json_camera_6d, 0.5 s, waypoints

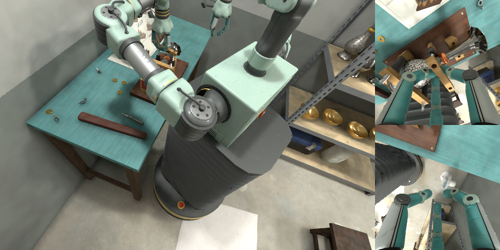R 142 -482 938, -18 53 83, 52 -66 54, 27, tips 0 -22 147, 18 11 147, -18 10 147. L -117 -374 874, -9 52 85, 34 -79 52, 9, tips 0 18 147, 6 -8 143, -5 -8 143. Base. Camera 1522, 18 -53 -83
{"right": {"position": [0.142, -0.482, 0.938], "rotation": [-0.835, -0.528, 0.153, 0.518, -0.662, 0.541], "gripper": 0.027, "thumb": [0.000, -0.022, 0.147], "index": [0.018, 0.011, 0.147], "middle": [-0.018, 0.010, 0.147]}, "left": {"position": [-0.117, -0.374, 0.874], "rotation": [-0.938, -0.330, 0.107, 0.336, -0.789, 0.515], "gripper": 0.009, "thumb": [0.000, 0.018, 0.147], "index": [0.006, -0.008, 0.143], "middle": [-0.005, -0.008, 0.143]}, "base": [0.000, 0.000, 0.000]}

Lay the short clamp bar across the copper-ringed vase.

{"right": {"position": [0.142, -0.482, 0.938], "rotation": [-0.835, -0.528, 0.153, 0.518, -0.663, 0.541], "gripper": 0.027, "thumb": [0.000, -0.022, 0.147], "index": [0.018, 0.011, 0.147], "middle": [-0.018, 0.010, 0.147]}, "left": {"position": [-0.120, -0.370, 0.878], "rotation": [-0.945, -0.291, 0.146, 0.324, -0.794, 0.514], "gripper": 0.000, "thumb": [0.000, -0.005, 0.135], "index": [-0.010, 0.006, 0.129], "middle": [0.012, 0.007, 0.128]}, "base": [0.000, 0.000, 0.000]}
